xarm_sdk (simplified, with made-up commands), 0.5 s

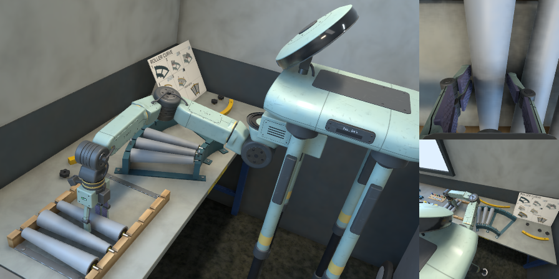R 586 429 819, 0 0 -100, -1 100 0, 56. Base. Camera 33 1082 1668, 28 -80 -53, -90 -41 14
arm.set_servo_cartesian([586.3, 428.7, 818.5, -179.9, -0.1, -179.6])
arm.set_gripper_position(394)
base.move(0.0, 0.0, 0.0)

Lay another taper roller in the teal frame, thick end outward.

arm.set_servo_cartesian([586.3, 428.7, 818.8, -180.0, -0.1, -179.5])
arm.set_gripper_position(223)
